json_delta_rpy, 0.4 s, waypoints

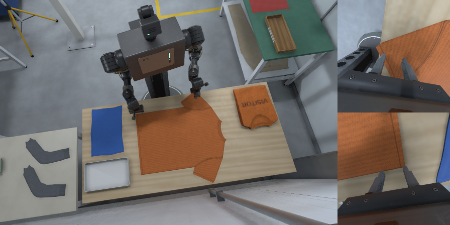R 212 -242 56, 0 0 -100, -19 -98 0, 50. L 218 251 55, 0 0 -100, 98 -19 0, 44. Base. Camera 807 -106 1590, -32 6 -95, 32 95 -5

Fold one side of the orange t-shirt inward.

{"right": {"position": {"x": 1.3, "y": -0.9, "z": -40.7}}, "left": {"position": {"x": -0.9, "y": 2.3, "z": -41.7}}}
